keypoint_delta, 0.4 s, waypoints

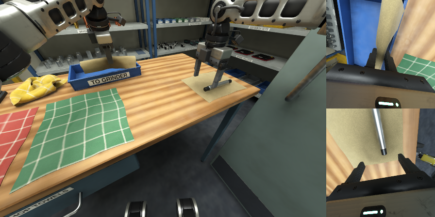R 170 213 408, 0 100 0, 46 1 -89, 95. L -239 169 508, -13 96 24, 44 28 -85, 23. Base. Head -3 43. Camera 1120, 0 68 73, 100 0 0

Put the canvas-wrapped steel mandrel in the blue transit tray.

R490507487496500507505499491 L460511525489496518496499498 B500500500 E501500
